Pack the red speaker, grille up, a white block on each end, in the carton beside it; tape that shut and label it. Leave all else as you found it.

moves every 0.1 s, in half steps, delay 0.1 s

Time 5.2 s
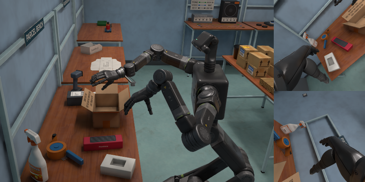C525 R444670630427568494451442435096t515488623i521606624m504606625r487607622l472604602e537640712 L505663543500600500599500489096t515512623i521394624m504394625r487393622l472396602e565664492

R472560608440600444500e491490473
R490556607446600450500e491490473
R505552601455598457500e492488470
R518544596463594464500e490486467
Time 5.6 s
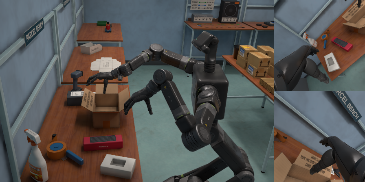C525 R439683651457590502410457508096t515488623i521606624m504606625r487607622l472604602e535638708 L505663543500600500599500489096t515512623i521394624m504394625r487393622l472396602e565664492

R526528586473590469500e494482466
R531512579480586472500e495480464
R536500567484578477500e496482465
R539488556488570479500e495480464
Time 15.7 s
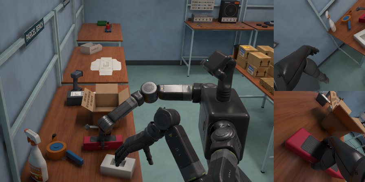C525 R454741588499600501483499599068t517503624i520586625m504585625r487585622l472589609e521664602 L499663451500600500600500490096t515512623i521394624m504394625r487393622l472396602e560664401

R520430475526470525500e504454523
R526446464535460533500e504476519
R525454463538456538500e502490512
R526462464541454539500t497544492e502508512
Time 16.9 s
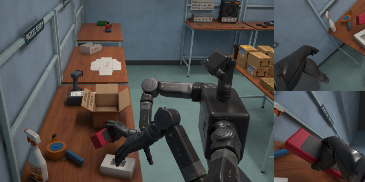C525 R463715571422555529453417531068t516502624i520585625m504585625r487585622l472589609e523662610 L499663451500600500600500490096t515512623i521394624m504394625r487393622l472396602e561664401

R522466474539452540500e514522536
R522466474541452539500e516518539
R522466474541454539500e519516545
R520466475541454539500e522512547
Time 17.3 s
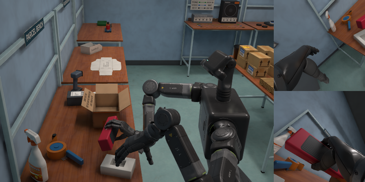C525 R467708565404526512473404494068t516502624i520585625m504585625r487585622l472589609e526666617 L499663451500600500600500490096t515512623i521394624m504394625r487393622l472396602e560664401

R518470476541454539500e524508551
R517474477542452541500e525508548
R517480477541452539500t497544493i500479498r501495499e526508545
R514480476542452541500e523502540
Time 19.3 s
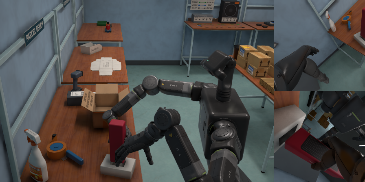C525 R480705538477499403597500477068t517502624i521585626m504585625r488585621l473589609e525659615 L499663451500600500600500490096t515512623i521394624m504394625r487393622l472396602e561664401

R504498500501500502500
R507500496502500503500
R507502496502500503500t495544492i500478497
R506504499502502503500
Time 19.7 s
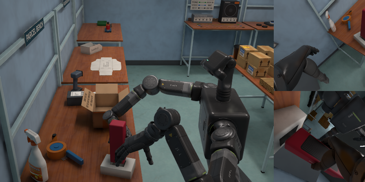C525 R480706537477500403597502477068t517502624i521585626m504585625r488585621l473589609e525659616 L499663451500600500600500490096t515512623i521394624m504394625r487393622l472396602e561664401

R505506501
R505506501
R503506501
R503506501
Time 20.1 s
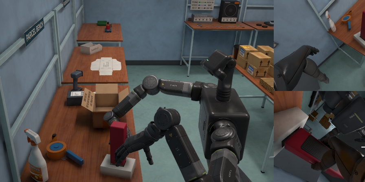C525 R481708537476500403597503476068t516502624i521585625m504585625r488585621l473590609e525659616 L499663451500600500600500490096t515512623i521394624m504394625r487393622l472396602e561664401

R503504501
R503502501
R503504501
R502506503
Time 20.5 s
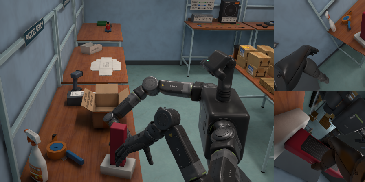C525 R481709537476500403597503476068t516502624i521585625m504585625r488585621l473590609e525661615 L499663451500600500600500490096t515512623i521394624m504394625r487393622l472396602e561664401

R502508503
R504510502
R503512501
R501508502
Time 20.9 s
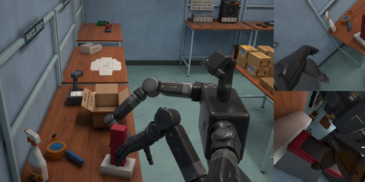C525 R481712537476500403597503476068t516502624i521585625m504585625r488585621l473590609e524663615 L499663451500600500600500490096t515512623i521394624m504394625r487393622l472396602e561664401

R501508502
R503508501
R503510501
R503506501
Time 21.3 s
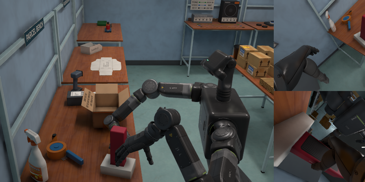C525 R481714537476500403597503476068t516502624i521585625m504585625r488585621l473590609e524665614 L499663451500600500600500490096t515512623i521394624m504394625r487393622l472396602e561664401

R502506503
R504506502
R504510502
R503510501
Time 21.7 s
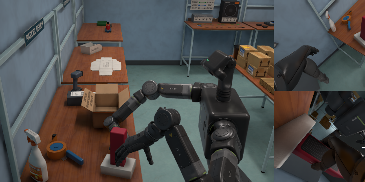C525 R481716537476500403597503476068t516502624i521585625m504585625r488585621l473590609e524666613 L500663451500600500600500490096t515512623i521394624m504394625r487393622l472396602e561664401

R501496502
hold
hold
hold
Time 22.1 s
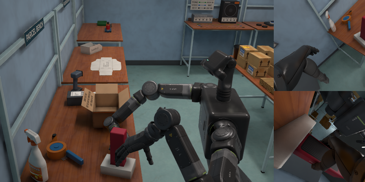C525 R481716537476500403597502476068t515503624i521585625m504585625r488585621l473590609e524667613 L499663451500600500600500490096t515512623i521394624m504394625r487393622l472396602e561664401

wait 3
R504500502t497544493l500496501
R504504502499498503500
R503508501
R503512501
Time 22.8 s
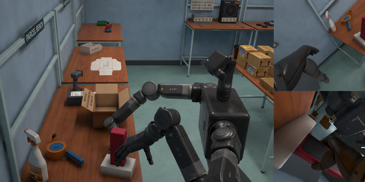C525 R481717537477499403597503477068t515502624i521585625m504585625r488585621l472589609e524667613 L500663451500600500600500490096t515512623i521394624m504394625r487393622l472396602e561664401

R503516501
R501496502500500500500
Rt499544493r501494500l503496501
R501496502501500502500
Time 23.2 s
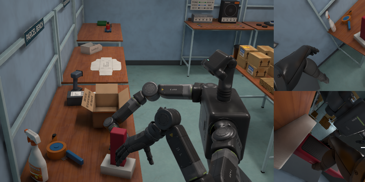C525 R481717537477499403597502477068t515503624i521585625m504586625r487585621l472589609e524668612 L500663451500600500600500490096t515512623i521394624m504394625r487393622l472396602e561664401

hold
hold
hold
R504486502
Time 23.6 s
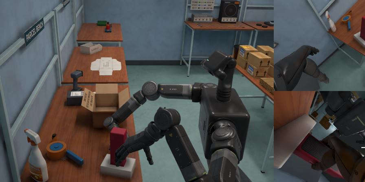C525 R481717537477500403597503477068t516503624i521585625m504586625r488585622l472589609e524667612 L500663451500600500600500490096t515512623i521394624m504394625r487393622l472396602e560664401

R504472502
R504446502
R500424500
R491404496494508497500
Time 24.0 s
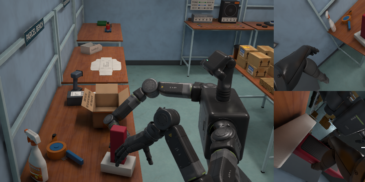C525 R481711537477500403597503477068t517503624i522585625m505585625r488585622l473589609e524663614 L499663451500600500600500490096t515512623i521394624m504394625r487393622l472396602e560664401

R477400492486518492500
R454424487475532484500
R433454481468544477500
R421478483462552471500
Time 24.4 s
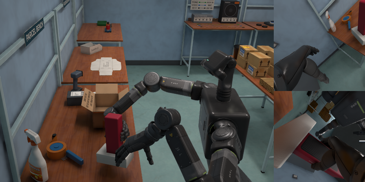C525 R474695535462492408592493463068t517502624i522585625m505585625r488585622l473589609e526656619 L500663451500600500600500490096t515512623i521394624m504394625r487393622l472396602e561664401

R420478488461554467500
R421478504461552465500
R423474519464550461500
R422472538465546455500
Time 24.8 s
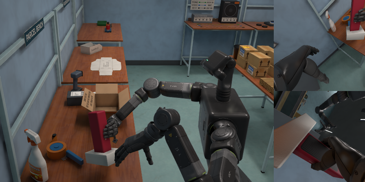C525 R456691534430483431569461439068t517502624i522585625m505585625r488585622l473589609e527666620 L499663451500600500600500490096t515512623i521394624m504394625r487393622l472396602e561664401

R425470550463544452500
R432468562465540451500
R437466571464538449500
R445462577465532446500m500490499l500497501
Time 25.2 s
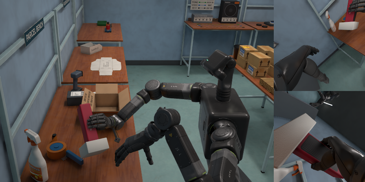C525 R440687545410497457532429438068t517502624i522585625m505585625r488585622l473589609e530670625 L499663451500600500600500490096t515512623i521394624m504394625r487393622l472396602e561664401

R455460583464528445500
R464460590461524444500e527480547
R473460594458520443500e527474547
R483460595457514444500e534468552
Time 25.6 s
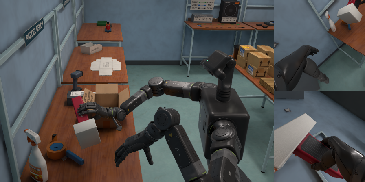C525 R431682562407524471491410456068t516502624i521585625m504585626r488585622l473589609e535669633 L499663451500600500600500490096t515512623i521394624m504394625r487393622l472396602e561664401

R496460594455510445500e537466553
R509458596453506446500e547462558
R523458597450500448500e552466558
R537462601445494453500e566492563
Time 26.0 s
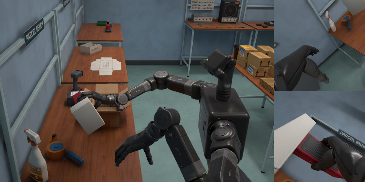C525 R431676580419547465455412486068t516502624i521585625m504585626r488585622l472589609e542662644 L499663451500600500600500490096t515512623i521394624m504394625r487393622l472396602e561664401

R550462603444490458500e574522561
R564468604443486466500
R575468602443482473500
R583474596448480481500e588576537
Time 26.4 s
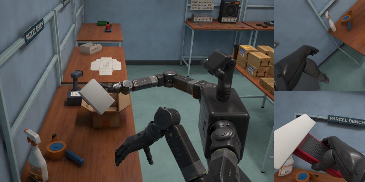C525 R441670599436549440432428513068t515502624i521585625m504585626r488585622l472590609e557665656 L499663451500600500600500490096t515512623i521394624m504394625r487393622l472396602e561664401

R586478586456478491500e582570527
R592484581461476500500e583562519
R601488583464476505500
R609492581467476510500
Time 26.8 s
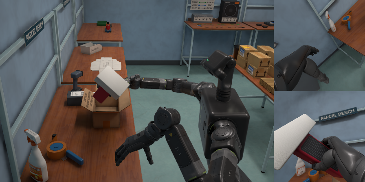C525 R459667615450531420425437522068t514502624i521585625m504585626r488585622l472590609e574679662 L499663452500600500600500490096t515512623i521394624m504394625r487393622l472396602e561664401

R614496578471476514500
R616500570476476518500t500544493m501490498
R620502565482476522500
R622504559485476522500e572506505
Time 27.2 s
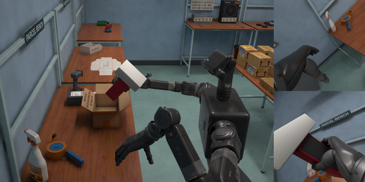C525 R482666630461511409428434522068t514502624i521585625m504585626r488585622l472590609e591685664 L500663452500600500600500490096t515512623i521394624m504394625r487393622l472396602e561664401

R621504558485478522500
R595502545488482519500
R551500524t501545493
R514498504
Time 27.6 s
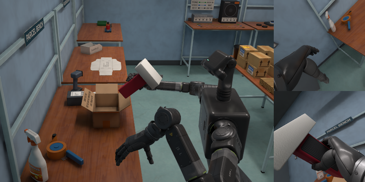C525 R503666640472499404435426519068t514502624i521585625m504585625r488585622l472590609e604685665 L500663452500600500600500490096t515512623i521394624m504394625r487393622l472396602e560664401

hold
hold
hold
Rt502545493i499479497
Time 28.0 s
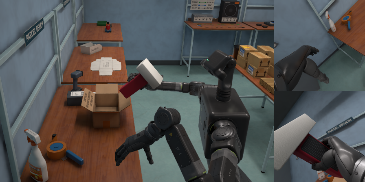C525 R503666640473499404435426519068t515502624i521585625m504585625r488585622l472590609e604685665 L500663452500600500600500490096t515512623i521394624m504394625r487393622l472396602e560664401

R500496496
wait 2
R501496497
hold
R501496497
hold
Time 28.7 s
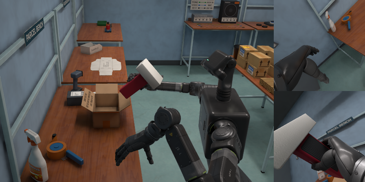C525 R503667639473499404435426519068t515502624i520585625m504585625r488585622l472590609e604686665 L500663452500600500600500490096t515512623i521394624m504394625r487393622l472396602e560664401

B499497502
B498491505
B497485508
B497479511
B496473515
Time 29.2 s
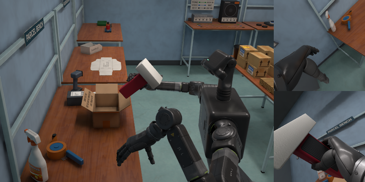C525 R502666640474499403435426518068t515502624i520585625m504585625r488585622l472590609e603686668 L501663453500600500600500492096t515512623i521394624m504394625r487393622l472396602e563664403

B495467519
Rt503544493 B493462522
B493457524
B492452526
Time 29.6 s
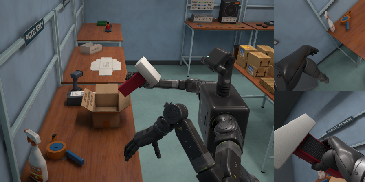C525 R500667648479499402434426515068t515502624i520585625m504585625r488585622l472590609e600686680 L509663461500600500600500497096t515512623i521394624m504394625r487393622l472396602e573664414

B492448529
B491444532
B491440534
B490437535
